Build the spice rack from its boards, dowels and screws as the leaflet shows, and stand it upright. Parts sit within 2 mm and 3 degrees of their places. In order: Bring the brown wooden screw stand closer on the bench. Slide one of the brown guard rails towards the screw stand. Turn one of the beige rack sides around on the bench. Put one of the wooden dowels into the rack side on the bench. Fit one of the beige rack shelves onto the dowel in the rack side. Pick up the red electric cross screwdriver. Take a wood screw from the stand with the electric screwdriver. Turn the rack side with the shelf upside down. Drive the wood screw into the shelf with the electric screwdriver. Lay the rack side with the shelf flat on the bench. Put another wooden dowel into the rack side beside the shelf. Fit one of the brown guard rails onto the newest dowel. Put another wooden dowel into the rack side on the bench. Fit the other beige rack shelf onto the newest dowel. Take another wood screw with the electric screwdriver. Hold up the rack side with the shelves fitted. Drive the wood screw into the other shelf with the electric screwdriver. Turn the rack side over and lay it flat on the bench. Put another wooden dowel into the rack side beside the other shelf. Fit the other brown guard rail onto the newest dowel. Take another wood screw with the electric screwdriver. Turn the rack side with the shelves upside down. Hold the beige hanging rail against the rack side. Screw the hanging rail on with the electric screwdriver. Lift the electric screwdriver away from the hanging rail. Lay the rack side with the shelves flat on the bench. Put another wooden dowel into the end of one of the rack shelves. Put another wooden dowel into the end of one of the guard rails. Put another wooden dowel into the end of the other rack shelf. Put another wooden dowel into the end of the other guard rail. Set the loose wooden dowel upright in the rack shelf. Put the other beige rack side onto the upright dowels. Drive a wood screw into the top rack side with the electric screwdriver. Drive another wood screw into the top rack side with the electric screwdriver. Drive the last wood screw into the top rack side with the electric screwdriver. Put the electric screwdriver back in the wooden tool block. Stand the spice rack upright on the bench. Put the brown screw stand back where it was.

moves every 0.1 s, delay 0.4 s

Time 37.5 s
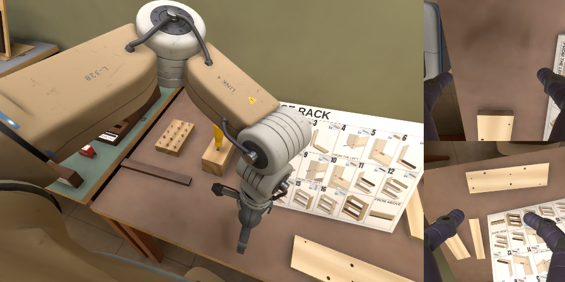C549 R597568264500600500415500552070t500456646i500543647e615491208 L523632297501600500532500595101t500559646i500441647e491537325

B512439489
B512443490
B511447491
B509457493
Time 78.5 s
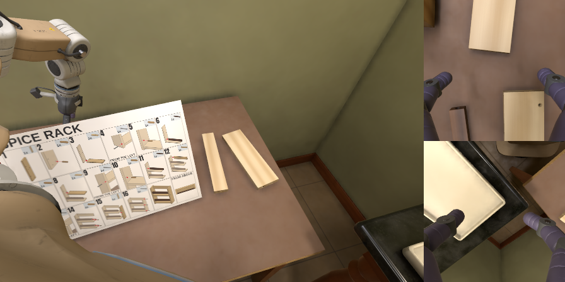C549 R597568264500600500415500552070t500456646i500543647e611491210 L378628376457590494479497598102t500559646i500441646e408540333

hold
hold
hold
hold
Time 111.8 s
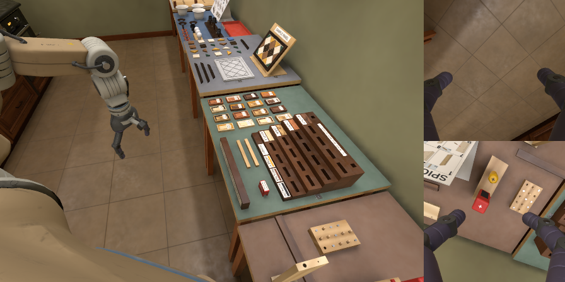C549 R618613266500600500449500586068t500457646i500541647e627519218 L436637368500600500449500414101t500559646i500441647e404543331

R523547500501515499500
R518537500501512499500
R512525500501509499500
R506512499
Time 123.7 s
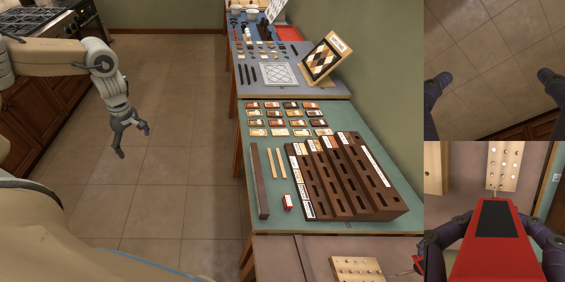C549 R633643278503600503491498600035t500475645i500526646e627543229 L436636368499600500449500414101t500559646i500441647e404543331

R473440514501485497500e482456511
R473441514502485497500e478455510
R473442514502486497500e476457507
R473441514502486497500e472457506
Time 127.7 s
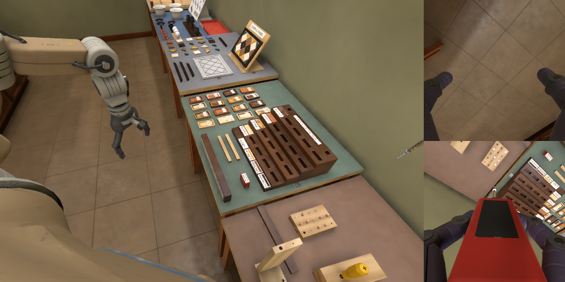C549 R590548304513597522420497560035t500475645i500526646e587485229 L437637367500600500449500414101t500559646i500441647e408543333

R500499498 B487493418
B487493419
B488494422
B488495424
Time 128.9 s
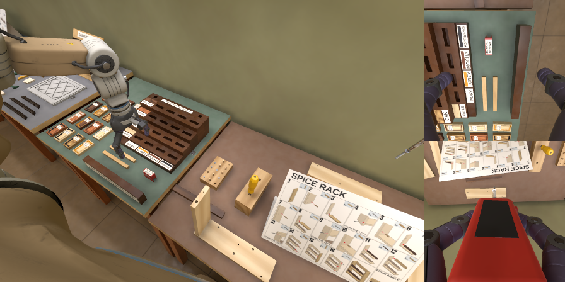C549 R590548304513597522420497560035t500475645i500526646e587485231 L437637368500600500449500414101t500559646i500441647e407543332

B498499485
hold
hold
hold
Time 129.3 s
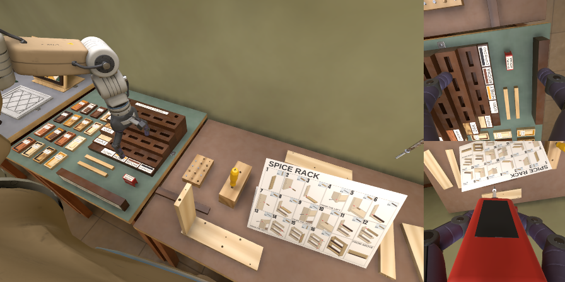C549 R590548304513597522420497560035t500475645i500526646e586485232 L436637368499600500449500414101t500559646i500441647e405543332

hold
hold
L504497495500506500500i500501500
L508497493500512500500t500499500
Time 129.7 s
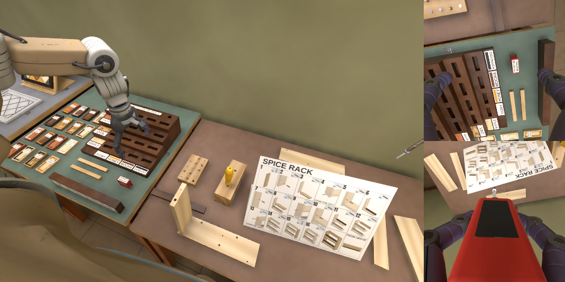C549 R590548304513597522420497560035t500475645i500526646e587485233 L437637368500600500449500414101t500559646i500441647e405543331

L511497491500519499500
L514496488500524499500
L516496487501527499500
L517496486501528499500
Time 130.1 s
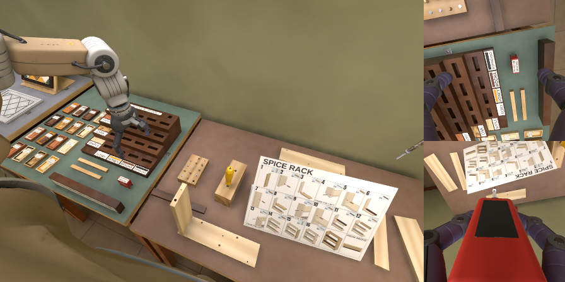C549 R590548304513597522420497560035t500475645i500526646e587485233 L438636367500600500444500417101t500559646i500442647e405543331

L517496486500529499500
L516495486500529499500
L516496486500528499500
L517496486500528500500e509496506
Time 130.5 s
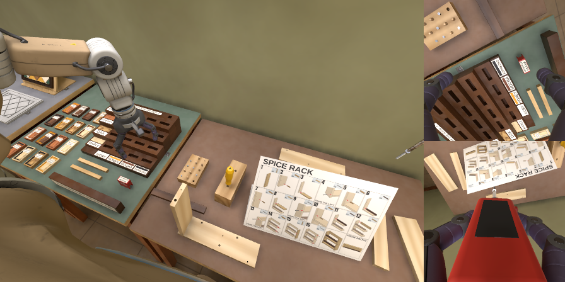C549 R590548304513597522420497560035t500475645i500526646e587485233 L444636363501600501419501442100t500559646i500442647e405543331

L517496486500528500500e512495506
L517495487500529499500e509496505
L516495487500529499500e510497505
L516496486500528499500e511498505
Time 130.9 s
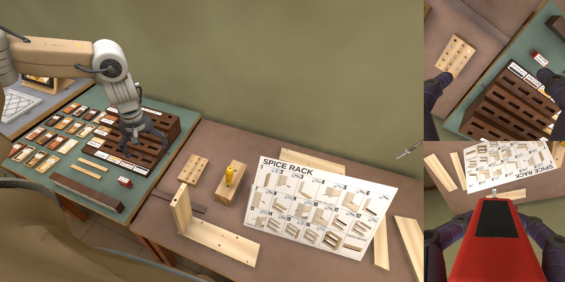C549 R590548304513597522420497560035t500475645i500526646e587485233 L450635357503600500402503481100t500559646i500442647e408542333

L517496486500528499500e512496506
L516496487500528499500
L517496487501529499500
L516497487501528499500
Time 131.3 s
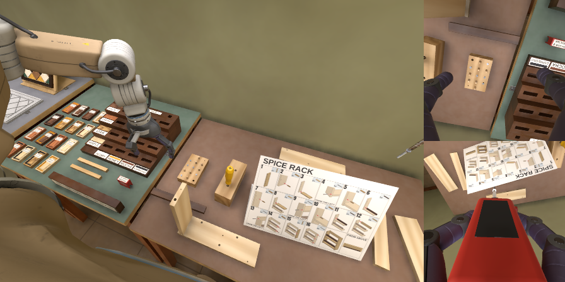C549 R590548304513597522420497560035t500475645i500526646e587485233 L457633352503600500403503524100t500559646i500442647e411540334

L516496487501528498500
L516495488501528498500
L516496488502528499500
L516496488502528499500
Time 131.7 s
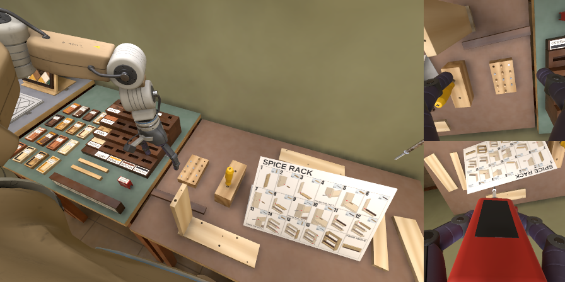C549 R590549304513597522420497560035t500475645i500526646e587485233 L464633347504600499422504562100t500559646i500442647e416540336

L517496487501529498500e515495504
L517496487501529498500
L516496487501528499500
L516496487501528499500
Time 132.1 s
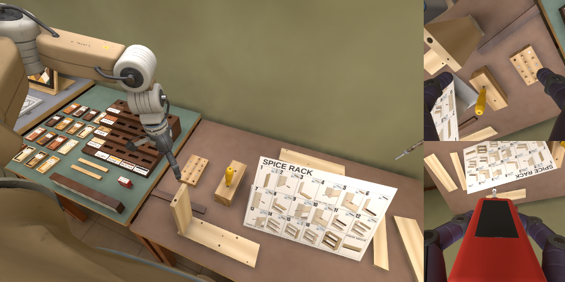C549 R590549304513597522420497560035t500475645i500526646e587485233 L471632343505600499454504589100t500559646i500442647e420539338

L516496488501528499500
L516496488502529498500
L516496487502528498500
L515496488502526499500
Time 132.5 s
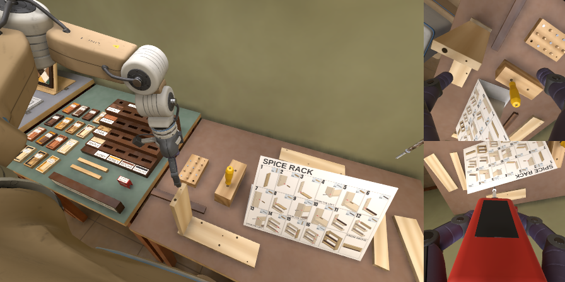C549 R590548304513597522420497560035t500475645i500526646e586485233 L478630338507600498495503600100t500559646i500442647e426536340

L509497492501516499500e512495501
Le505496500
L500498498500501500500
hold
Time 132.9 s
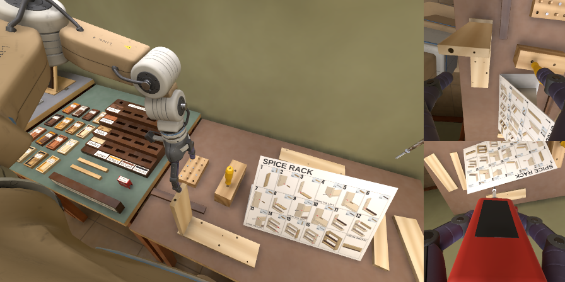C549 R590548304513597522420497560035t500475645i500526646e586485233 L485629333508600497537500593100t500559646i500442647e433535341

L501499498501502500500
L507498494501511499500
L513497489502522498500
L516496487503528498500
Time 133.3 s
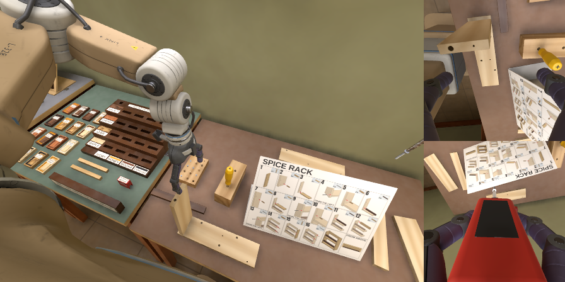C549 R590549304513597522420497560035t500475645i500526646e586485233 L486629332508600497546499589100t500559646i500442647e434535341

L517496487503529499500
L517496488502529499500
L516496488502528498500
L516496488502528498500
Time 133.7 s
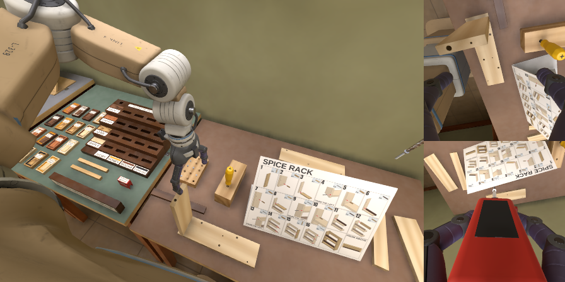C549 R590549304513597522420497560035t500475645i500526646e586485233 L490629329509600497564497577100t500559646i500442647e438534341

L515496487503528498500
L516496487503528498500e518494498
L516497488502527498500
L516498488502528498500
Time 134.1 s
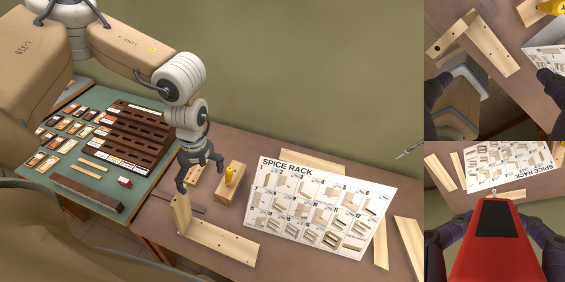C549 R590549304513597522420497560035t500475645i500526646e586485233 L497628325510599496590493543100t500559646i500442647e446533341

L516501488503528498500
L515505488503528498500
L515508488503529498500
L516510488503528497500
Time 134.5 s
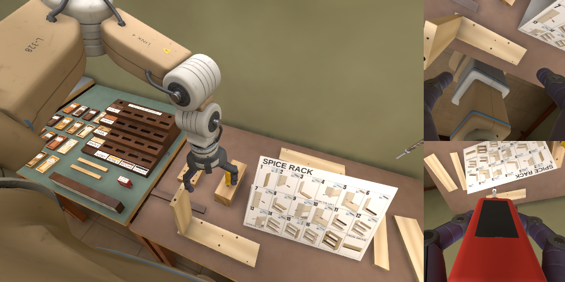C549 R590548304513597522420497560035t500475645i500526646e586485233 L504626320511599496599489502100t500559646i500442647e453531340

L516510488504528497500
L515510488504528497500e519504495
L515510488503528498500
L515511488503528498500
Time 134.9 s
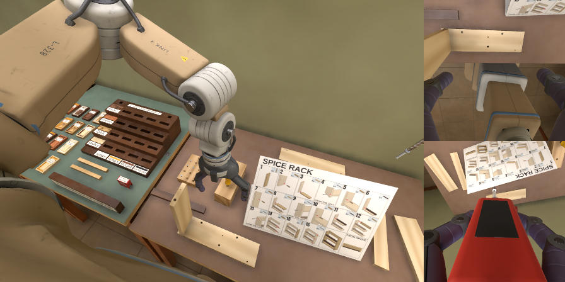C549 R590548304513597522420497560035t500475645i500526646e586485233 L511629315511599495591488460100t500559646i500442647e462533339

L515511488504528497500
L515510488504528497500
L515510488504529497500
L515510487504529497500
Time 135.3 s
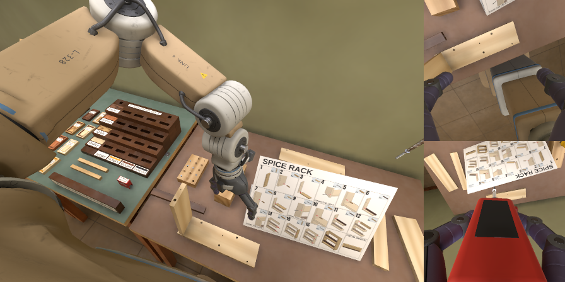C549 R590548304513597522420497560035t500475645i500526646e586485233 L518635311513599495566488426100t500559646i500442647e471536336

L515510488504528497500
L516510488504528497500
L515511488504528497500
L514510489504527497500
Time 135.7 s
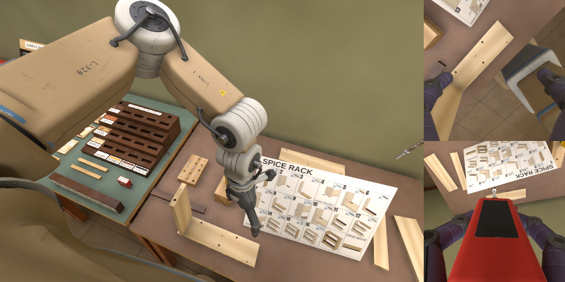C549 R590548304513597522420497560035t500475645i500526646e586485233 L524640306514599494529490405100t500559646i500442647e478539332

L513509490504525498500
L510506492503519498500
L506504494502513498500
L502502497
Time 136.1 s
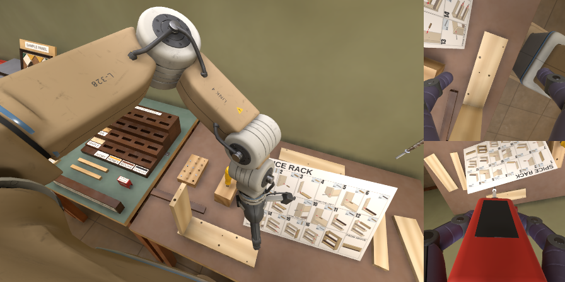C549 R590548304513597522420497560035t500475645i500526646e586485233 L531645301516599494487496401100t500559646i500442647e486541328

L500499498
L499498499500500500500
hold
hold
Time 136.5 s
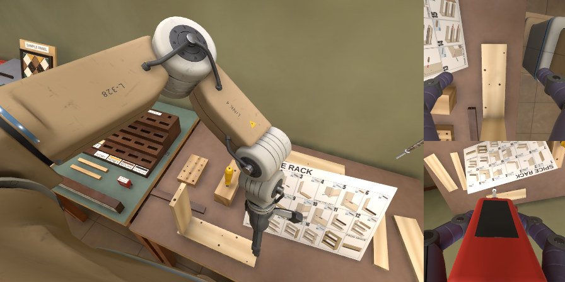C549 R590548304513597522420497560035t500475645i500526646e586485233 L535648298516598494462500407100t500559646i500442647e489542325

R498501499e500506505 L499502499e500502500
R498506499e502514507 L499507499e500508500
R499512498e503521507 L499512499e499515501
R499518498e503526507 L499518499e498521501
R499522499e504529507 L499523499e499525501
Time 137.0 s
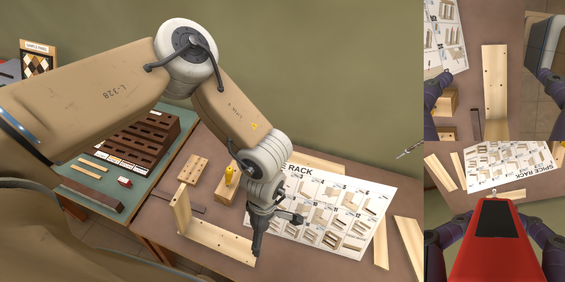C549 R590548304513597522420497560035t500475645i500526646e586486233 L536648298516598494462500407100t500559646i500442647e490543325

R498526498e506530507 L499526499e499528501
R498524498e503527505 L499524499e499526501
R498519498e499523504 L499519500e499522501
R498518498e498522503 L498519499e499522501
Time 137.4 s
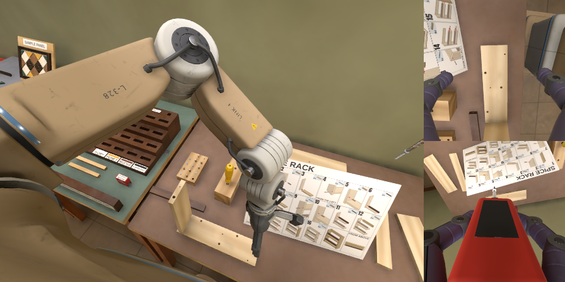C549 R590549304513597522420497560035t500475645i500526646e588489235 L536649298516598493462500407100t500559646i500442647e489544325

R498519498e498522503 L498520499e499523501
R499520499e498522503 L499520499e499523501
R499519499e499522503 L499520500e499522501
R498518498e498522503 L499519499e499522501
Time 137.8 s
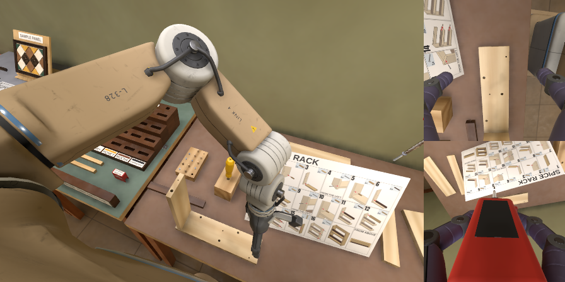C549 R589550304513597522420497560035t500475645i500526646e590490236 L536650298516598494462500407100t500559646i500442647e489546325

R498517498e498521502 L499518499e499521501
R498518498e498521503 L499518499e499521501
R499520498e499522503 L499520499e499523501
R499520499e499522503 L499521499e499523501
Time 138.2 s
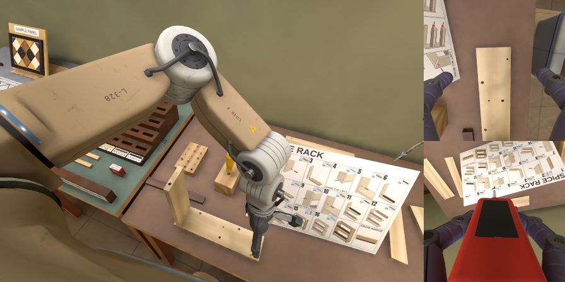C549 R589550304513597522420497560035t500475645i500526646e590490236 L535650298516598494462500407100t500559646i500442647e489546325

R499519499e498522503 L499520499e500522501
R498517499e498521502 L499518500e499521501
R498518498e498521502 L499518500e499521501
R498515498e496520502 L499515499e499520502
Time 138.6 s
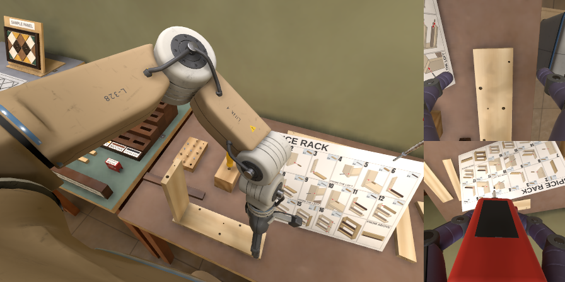C549 R589550304513597522420497560035t500475645i500526646e590490236 L535650298516598493462500407100t500559646i500442647e489547325

R499509498e495516502 L499510499e498515502
Re496509503
hold
hold
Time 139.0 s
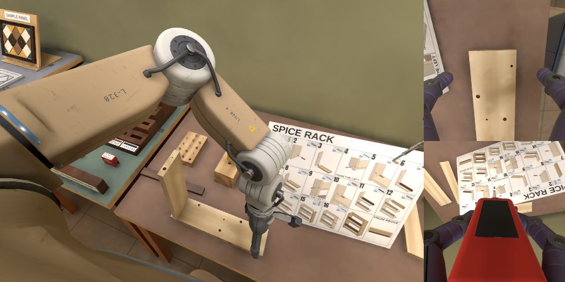C549 R589550304513597522420497560035t500475645i500526646e589490236 L535650298516598493462500407100t500559646i500442647e488546326

hold
hold
R499499499 L501509499
L503518500500501500500
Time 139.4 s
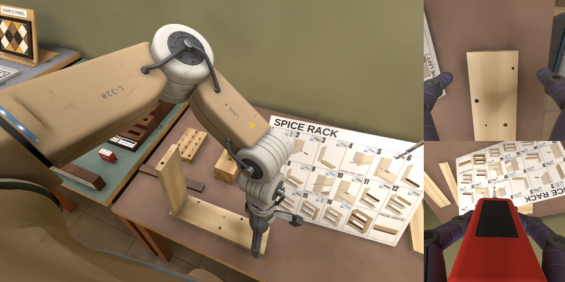C549 R589548303513597522420497560035t500475645i500526646e589488236 L535648298516598494462500407100t500559646i500442647e488545326

L504521500
L503521499500501499500
L502519498
L501514499
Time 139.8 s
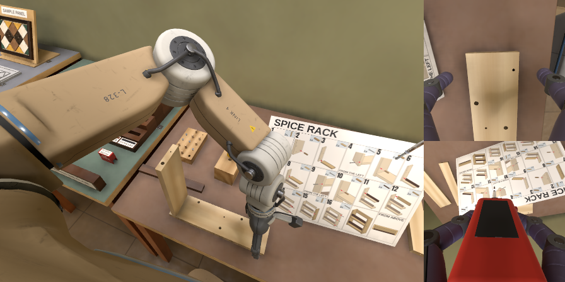C549 R589548304513597522420497560035t500475645i500526646e589488236 L536652298516598493462500408100t500559646i500442647e489548325

L501507499
hold
hold
hold
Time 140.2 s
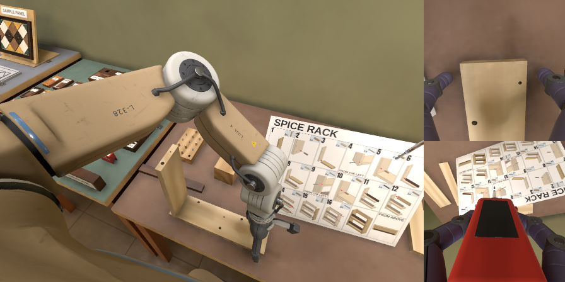C549 R589548304513597522420497560035t500475645i500526646e589488236 L537660297517598493461500408100t500559646i500442647e490554323

hold
hold
L498499500
hold
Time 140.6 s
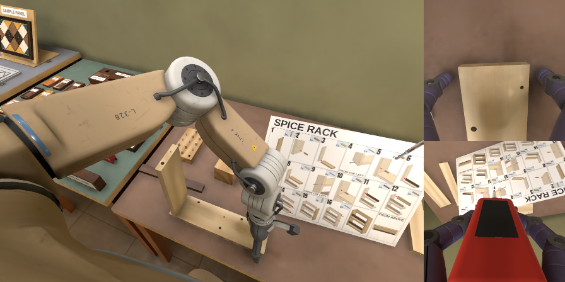C549 R589548304513597522420497560035t500475645i500526646e589488236 L538661297517598493461500408100t500559646i500442647e490555322

L498499500
hold
hold
Lt500496500i500505500
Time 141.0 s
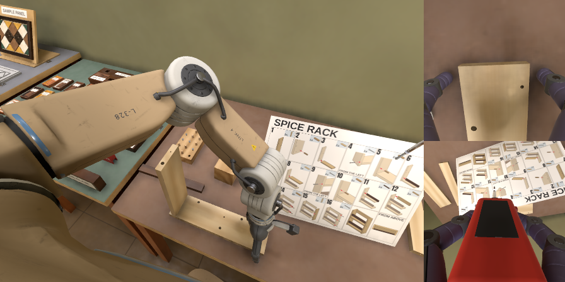C549 R589548304513597522420497560035t500475645i500526646e589488236 L537661298517598493461500408100t500559646i500442647e490555323

L500498498
Lt500496500i500505500
Lt500497500i500505500
Li500505500
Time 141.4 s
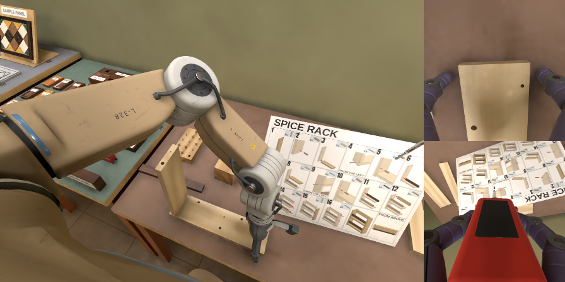C549 R589548304513597522420497560035t500475645i500526646e589488236 L537661298517598493461500408099t500558646i500443647e490555323

Lt500498500i500505500
Lt500497500i500505500
Lt500497500i500505500
Lt500496500i500505500
